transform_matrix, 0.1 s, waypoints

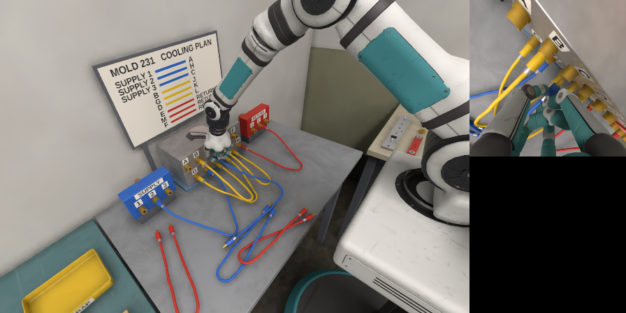R 685 50 125, 24 -3 -97, -13 -99 -1, 14, tips 0 -10 148, -15 4 119, 10 15 150, -8 15 150, 21 7 91. Base. Camera 140 459 678, 57 -53 -63, -73 -68 -9
matrix: 0.963 -0.132 0.236 0.685 -0.129 -0.991 -0.025 0.050 0.237 -0.006 -0.971 0.125; gripper: 0.014; thumb: 0.000 -0.010 0.148; index: -0.015 0.004 0.119; middle: 0.010 0.015 0.150; ring: -0.008 0.015 0.150; little: 0.021 0.007 0.091
base: 0.000 0.000 0.000

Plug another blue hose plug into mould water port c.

matrix: 0.963 -0.138 0.230 0.690 -0.136 -0.990 -0.025 0.050 0.231 -0.007 -0.973 0.126; gripper: 0.001; thumb: 0.000 0.010 0.135; index: -0.016 0.005 0.116; middle: 0.000 -0.002 0.139; ring: 0.001 -0.003 0.139; little: 0.020 0.006 0.094
